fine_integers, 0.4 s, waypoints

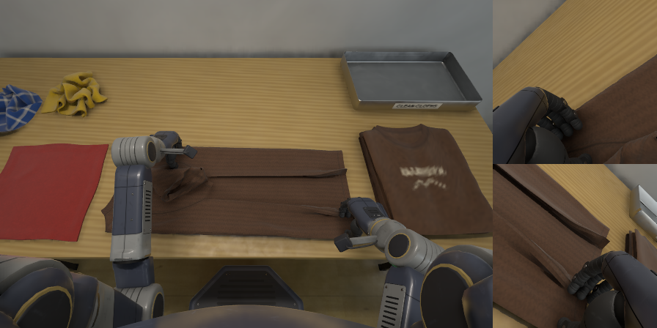R 278 -262 824, 0 0 -100, 100 0 0, 31, tips 15 24 124, 21 70 125, 4 70 125, -13 70 122, -28 72 109. L 474 210 827, 0 0 -100, -100 1 0, 31, tips 15 -24 124, 21 -70 125, 4 -70 126, -12 -70 122, -28 -73 109. Base. Head 0 60. Camera 98 0 1448, 50 0 -87, 0 -100 0
27773,-26164,82356,-22192,-22194,8,3125,1533,2372,12439,2087,6976,12512,431,7016,12500,-1261,7048,12167,-2808,7180,10935,47374,20968,82678,22125,-22290,-53,3092,1505,-2373,12420,2090,-6967,12526,364,-6964,12555,-1237,-7031,12180,-2775,-7265,10931,0,0,0,2,10504

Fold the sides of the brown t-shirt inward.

28073,-26143,82321,-22205,-22203,2,3188,1530,2397,12435,2090,6981,12515,368,7062,12496,-1274,7003,12146,-2820,7230,10948,47024,20885,82604,22213,-22215,-23,3164,1494,-2293,12443,2093,-6970,12524,367,-6967,12552,-1291,-6999,12139,-2768,-7281,10931,12,4,-2,-14,10505
